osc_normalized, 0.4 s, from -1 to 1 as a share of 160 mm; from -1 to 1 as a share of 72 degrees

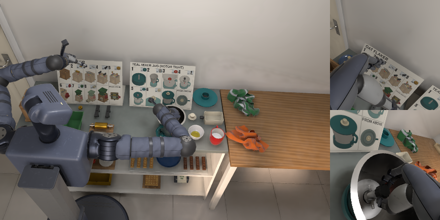R 461 -490 124, 0 0 -100, 66 -75 0, 25, tips 15 27 124, 25 66 126, 6 67 125, -10 41 57, -22 41 52. L 569 26 450, 47 -59 -66, -67 -73 17, 96, tips 15 12 123, 21 -106 124, 4 -106 125, -13 -107 122, -28 -104 102. Base. Camera -536 -444 1460, 63 0 -78, 5 -100 5

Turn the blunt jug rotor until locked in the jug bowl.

[-0.003, -0.003, -0.001, -0.007, -0.006, -0.596, 0.79, 0.000, 0.000, 0.000, 0.000, 0.000, 0.000, 0.000, 0.000, 0.000, 0.000, 0.007, -0.003, 0.000, 0.000, 0.000, 0.000, 0.000, 0.000, 0.000, 0.000, 0.000, -1.00, 0.000, 0.000, 0.000, 0.000, 0.000, 0.000, 0.000, 0.000, 0.000, 0.000, 0.000, 0.000, 0.000, 0.000, 0.000, 0.000, 0.000, 0.000]
